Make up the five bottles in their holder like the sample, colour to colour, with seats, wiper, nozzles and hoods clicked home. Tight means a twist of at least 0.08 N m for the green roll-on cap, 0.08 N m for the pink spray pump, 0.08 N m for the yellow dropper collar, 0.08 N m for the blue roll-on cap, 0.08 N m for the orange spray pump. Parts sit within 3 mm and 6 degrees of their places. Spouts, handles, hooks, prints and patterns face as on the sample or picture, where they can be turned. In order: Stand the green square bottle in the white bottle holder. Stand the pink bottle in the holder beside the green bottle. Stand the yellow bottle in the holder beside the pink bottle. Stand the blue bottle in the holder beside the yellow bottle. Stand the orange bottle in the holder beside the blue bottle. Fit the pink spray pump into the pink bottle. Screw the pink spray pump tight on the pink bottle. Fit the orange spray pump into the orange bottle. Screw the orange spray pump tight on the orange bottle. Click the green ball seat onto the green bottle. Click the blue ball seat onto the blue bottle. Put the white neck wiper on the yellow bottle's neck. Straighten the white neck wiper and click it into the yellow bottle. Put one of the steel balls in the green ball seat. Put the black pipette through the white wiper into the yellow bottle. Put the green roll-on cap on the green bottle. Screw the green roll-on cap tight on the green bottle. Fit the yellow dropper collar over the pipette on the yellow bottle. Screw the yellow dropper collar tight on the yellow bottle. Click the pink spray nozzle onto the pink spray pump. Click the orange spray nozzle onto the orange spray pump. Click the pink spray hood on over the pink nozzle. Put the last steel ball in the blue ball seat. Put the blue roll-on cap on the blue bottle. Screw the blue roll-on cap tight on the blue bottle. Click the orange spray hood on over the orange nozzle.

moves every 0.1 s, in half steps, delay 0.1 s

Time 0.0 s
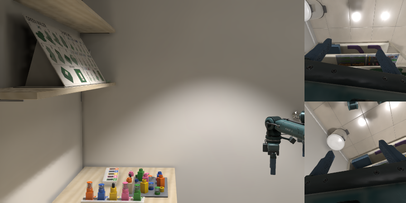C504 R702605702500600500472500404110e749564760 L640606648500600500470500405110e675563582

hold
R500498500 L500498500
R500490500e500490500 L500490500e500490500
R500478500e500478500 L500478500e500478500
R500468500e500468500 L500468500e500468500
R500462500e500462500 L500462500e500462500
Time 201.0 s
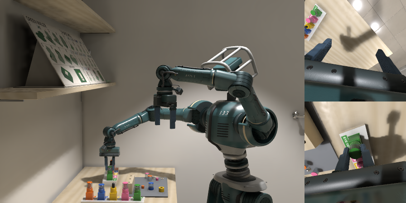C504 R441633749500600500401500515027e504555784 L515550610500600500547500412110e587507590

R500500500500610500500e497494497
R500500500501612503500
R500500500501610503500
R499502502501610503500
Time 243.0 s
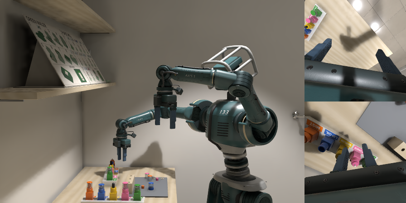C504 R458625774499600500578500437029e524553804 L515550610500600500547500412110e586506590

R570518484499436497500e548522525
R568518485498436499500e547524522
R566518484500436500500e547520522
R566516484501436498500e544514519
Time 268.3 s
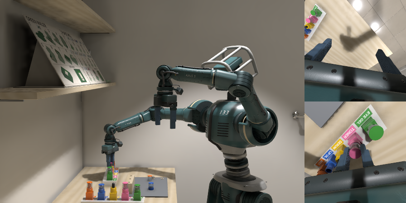C504 R440631764500600500453500412026e508556789 L515550610500600500547500412110e587506590

R501526503
R501532503
R501532503501500498500
R501532503
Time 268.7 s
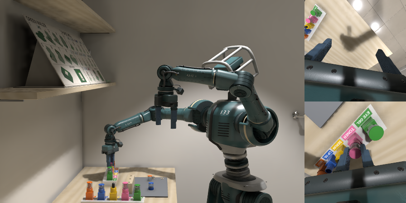C504 R440631764499600500453499412026e508556789 L516550610499600500547500412110e587506590

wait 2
R501524503
R501516503
R501510503
R501504503501500498510
R501502503
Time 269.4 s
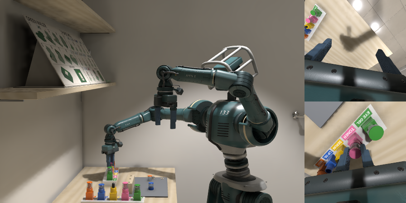C504 R440631764500600499453499412026e508556789 L515550610500600500547500412110e587506590

hold
hold
R501494498
R503470499
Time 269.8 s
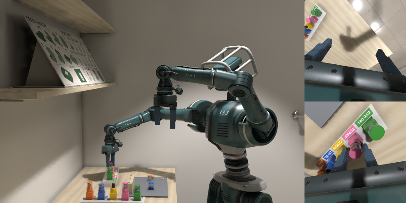C504 R440631764500600500453500412036e508556789 L515550610500600500547500412110e587506590

R511448500500502500494
R545456504500512500500
R583480508500522500500
R603504511500536500500
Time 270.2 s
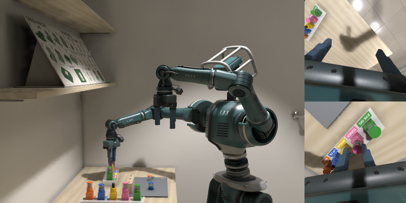C504 R445623764500600500450500414030e512554794 L515550610500600500547500412110e587506590

R603516511500546500500
R605522510500552500500
R603524509500552500500
R603528511500552500500e578508538
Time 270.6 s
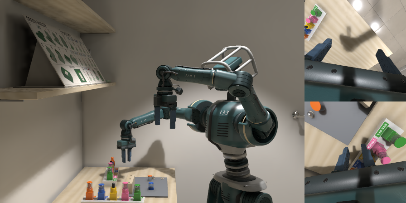C504 R467625767500600500425500433030e529555807 L515550610500600500547500412110e587506590

R601530510498552499500e578508532
R599534510498552499500e579504530
R593538507500550500500e569498522
R583544508501540498500e555500514
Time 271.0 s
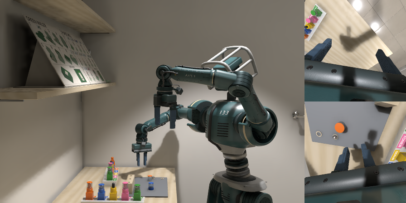C504 R489632769499600500406499467030e546556814 L515549610500600500547500412110e587506590

R564546507500526500500
R538544506500512500500
R518538503
R504522500
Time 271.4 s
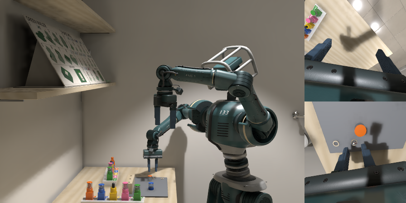C504 R503642771500600500401500488030e554555816 L515550610500600500547500412110e587506590

hold
R500500500
hold
R500502500
R498514499
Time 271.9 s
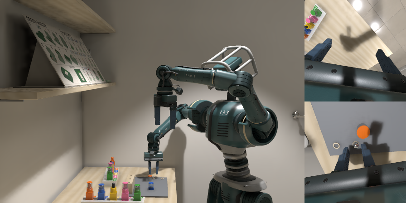C504 R504644770500600500401500488030e553555816 L515550610500600500547500412110e587506590

R496526499
R497528501
R500520500
R500510500
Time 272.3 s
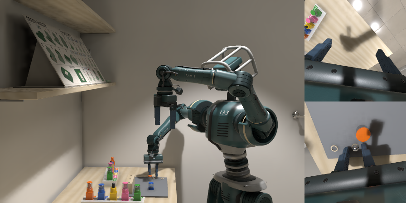C504 R503649770500600500401500488030e549555815 L515550610500600500547500412110e587506590

hold
hold
R500500500500500500482
hold
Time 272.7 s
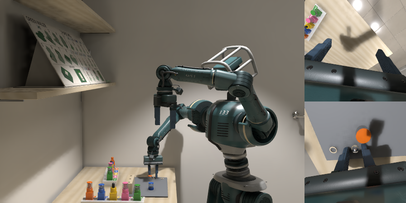C504 R503650770500600500401500488030e548555815 L515550610500600500547500412110e587506590

hold
hold
R500496500
R500476500
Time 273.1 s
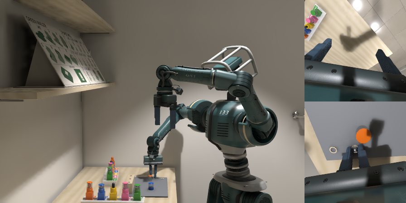C504 R503650770500600500401500488014e549555815 L515550610500600500547500412110e587506590

R495454502e529504507
R473444509e523506507
R449444517500502500500
R427456524
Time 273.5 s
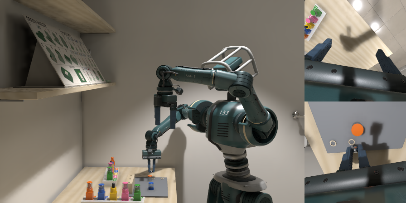C504 R499640772500600500401500488014e553556816 L515550610500600500547500412110e587506590

R414470530
R409478532
R409478532
R411476531
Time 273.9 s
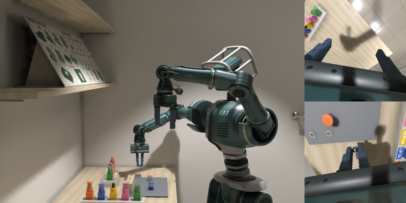C504 R481633778500600500401500488014e545556814 L515550610500600500547500412110e587506590

R411476533
R409476532
R409478532
R409476532
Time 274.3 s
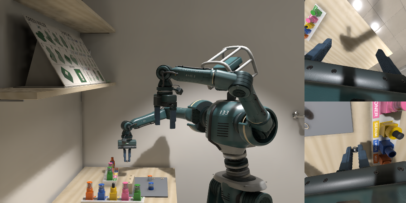C504 R461628785500600500401500488014e532555809 L515550610500600500547500412110e587506590

R413478531
R423480529
R435486525
R458506516e458496463 Le500500500
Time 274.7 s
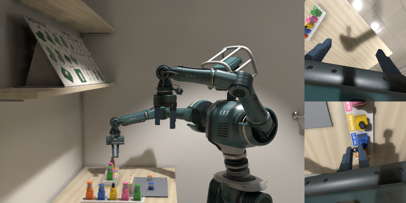C504 R443623791500600499401500488014e518554799 L515550610500600500547500412110e587506590

R479522509
R492516505502500501500
hold
hold
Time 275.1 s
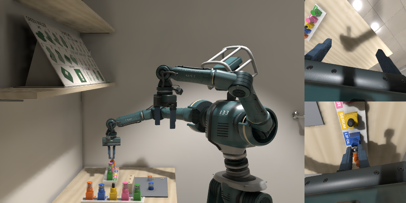C504 R439626793500600500401500488014e512554793 L515550610500600500547500412110e587506590

hold
R500504500
R500508500
R500512500
R500516500
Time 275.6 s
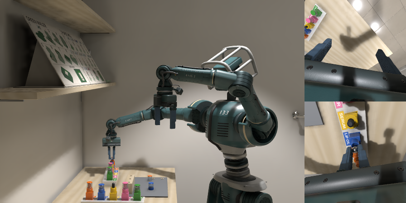C504 R439627793500600500401500488014e512555793 L515550610500600500547500412110e587506590

R500518500
R500516500
R500512500
R500506500500500500508
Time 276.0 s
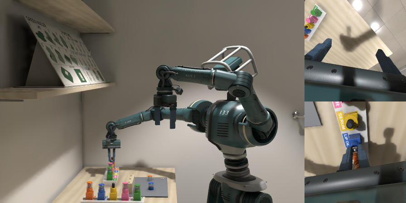C504 R439631793500600500401500488014e511556792 L515550610500600500547500412110e587506590

hold
hold
hold
R501496498500500500520
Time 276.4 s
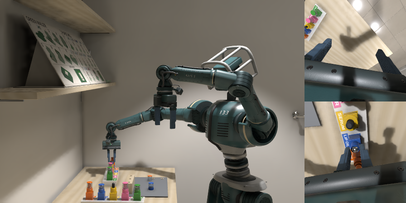C504 R439631793500600500401500488022e511556792 L515550610500600500547500412110e587506590

R504470495
R511444487500498500500
R534454461500492500500
R557480434500486500500
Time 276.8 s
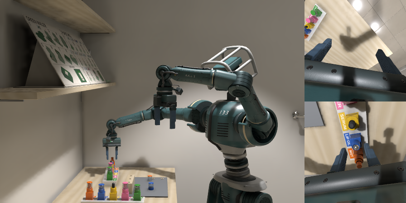C504 R440625791500600500401500488042e513554795 L515550610500600500547500412110e587506590

R567500418498480499500
R570510415498476499500
R573516414498474499500
R572516416498474499500
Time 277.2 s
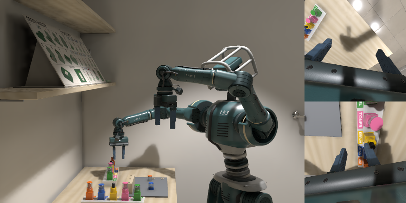C504 R453623775499600500404500474042e522554803 L515550610500600500547500412110e587506590

R570516415499474497500
R570516415501474498500
R570516415500474500500
R573514414498472499500
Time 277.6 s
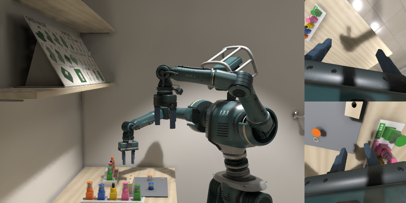C504 R469627757500600501411500455042e525555804 L515550610500600500547500412110e587506590

R572514416499472497500
R570514415498474499500
R570514415498476499500e461496473
R570516417499476497500e452494463
